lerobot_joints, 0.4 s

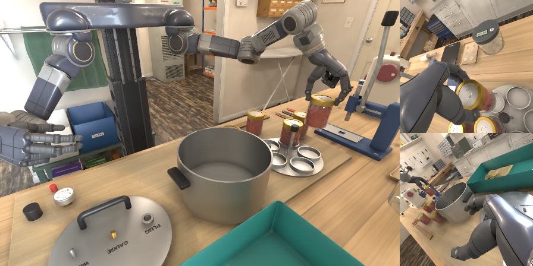R joints 67 49 -37 76 107 -99 11, 456 -300 204, -25 91 -34, 96 27 0, 80, tips 15 -1 124, 24 94 125, 6 95 125, -10 40 66, -21 39 60. L joints 36 88 -60 58 43 -88 44, 673 354 224, -1 0 -100, -84 -55 1, 58, tips 16 -10 124, 24 -83 125, 6 -82 125, -10 -43 56, -22 -42 51. Torso joints 589. Base. Camera 966 -279 450, -72 48 -50, 55 83 0
{"right_j1.pos": 66.6, "right_j2.pos": 48.8, "right_j3.pos": -36.9, "right_j4.pos": 75.6, "right_j5.pos": 107.0, "right_j6.pos": -99.4, "right_j7.pos": 10.7, "right_grip.pos": 83, "right_thumb_x.pos": 15.1, "right_thumb_y.pos": -0.7, "right_thumb_z.pos": 124.2, "right_index_x.pos": 23.7, "right_index_y.pos": 94.4, "right_index_z.pos": 125.3, "right_middle_x.pos": 6.2, "right_middle_y.pos": 94.6, "right_middle_z.pos": 125.5, "right_ring_x.pos": -9.7, "right_ring_y.pos": 40.0, "right_ring_z.pos": 66.1, "right_little_x.pos": -21.4, "right_little_y.pos": 38.9, "right_little_z.pos": 59.6, "left_j1.pos": 36.2, "left_j2.pos": 87.6, "left_j3.pos": -59.7, "left_j4.pos": 57.5, "left_j5.pos": 43.4, "left_j6.pos": -88.2, "left_j7.pos": 44.2, "left_grip.pos": 60, "left_thumb_x.pos": 15.5, "left_thumb_y.pos": -9.6, "left_thumb_z.pos": 124.2, "left_index_x.pos": 23.5, "left_index_y.pos": -82.7, "left_index_z.pos": 125.3, "left_middle_x.pos": 5.6, "left_middle_y.pos": -81.7, "left_middle_z.pos": 125.2, "left_ring_x.pos": -10.3, "left_ring_y.pos": -42.9, "left_ring_z.pos": 56.1, "left_little_x.pos": -21.9, "left_little_y.pos": -41.6, "left_little_z.pos": 50.7, "t1.pos": 589.3, "forward.pos": 0.0, "left.pos": 0.0, "turn_left.pos": 0.0}

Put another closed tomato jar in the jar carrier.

{"right_j1.pos": 66.7, "right_j2.pos": 48.7, "right_j3.pos": -36.9, "right_j4.pos": 75.6, "right_j5.pos": 107.1, "right_j6.pos": -99.6, "right_j7.pos": 10.6, "right_grip.pos": 83, "right_thumb_x.pos": 14.9, "right_thumb_y.pos": -0.7, "right_thumb_z.pos": 124.2, "right_index_x.pos": 23.8, "right_index_y.pos": 94.2, "right_index_z.pos": 125.3, "right_middle_x.pos": 6.2, "right_middle_y.pos": 94.4, "right_middle_z.pos": 125.5, "right_ring_x.pos": -9.7, "right_ring_y.pos": 39.9, "right_ring_z.pos": 65.5, "right_little_x.pos": -21.6, "right_little_y.pos": 39.5, "right_little_z.pos": 59.1, "left_j1.pos": 36.6, "left_j2.pos": 79.8, "left_j3.pos": -64.5, "left_j4.pos": 57.3, "left_j5.pos": 38.3, "left_j6.pos": -81.1, "left_j7.pos": 49.2, "left_grip.pos": 45, "left_thumb_x.pos": 16.8, "left_thumb_y.pos": -31.1, "left_thumb_z.pos": 121.6, "left_index_x.pos": 23.0, "left_index_y.pos": -72.6, "left_index_z.pos": 124.5, "left_middle_x.pos": 5.7, "left_middle_y.pos": -70.8, "left_middle_z.pos": 123.1, "left_ring_x.pos": -10.6, "left_ring_y.pos": -42.4, "left_ring_z.pos": 55.9, "left_little_x.pos": -21.2, "left_little_y.pos": -40.8, "left_little_z.pos": 51.1, "t1.pos": 589.7, "forward.pos": -0.2, "left.pos": 0.0, "turn_left.pos": 0.0}
